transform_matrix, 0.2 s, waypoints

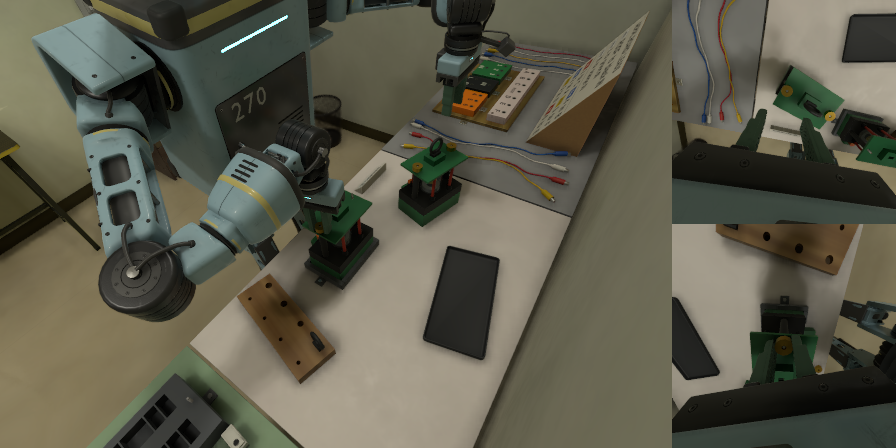R 290 -115 176, 0 0 -100, -96 -28 0, 23. L 389 271 283, 1 0 -100, 1 -100 0, 48. Base. Camera 652 -450 731, -45 48 -75, 80 60 -10
right matrix: 0.279 -0.960 0.000 0.290 -0.960 -0.279 0.005 -0.115 -0.005 -0.001 -1.000 0.176; gripper: 0.023
left matrix: 1.000 0.006 0.007 0.389 0.006 -1.000 0.002 0.271 0.007 -0.002 -1.000 0.283; gripper: 0.048
base: 0.000 0.000 0.000

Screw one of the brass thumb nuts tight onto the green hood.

right matrix: 0.265 -0.964 0.002 0.291 -0.964 -0.265 0.006 -0.114 -0.005 -0.004 -1.000 0.176; gripper: 0.010
left matrix: 1.000 0.006 0.006 0.389 0.006 -1.000 0.002 0.271 0.006 -0.002 -1.000 0.282
